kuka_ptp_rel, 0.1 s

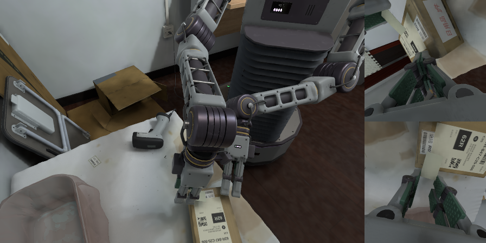R joints 66 13 -47 44 37 -91 94, 783 -238 124, 12 -15 -98, 96 27 8, 29. L joints 43 -9 -56 62 -18 -67 154, 733 -121 93, 82 6 -58, -58 -1 -82, 0. Torso joints 64. Camera 991 -193 606, -67 -17 -72, -26 97 1

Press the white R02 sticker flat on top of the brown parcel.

R: PTP_REL {A1 -0.59, A2 0.24, A3 1.87, A4 0.26, A5 1.51, A6 0.40, A7 1.26}
R: GRIP(22.9)
L: PTP_REL {A1 -0.12, A2 0.09, A3 -0.11, A4 -0.06, A5 -0.07, A6 0.15, A7 0.18}
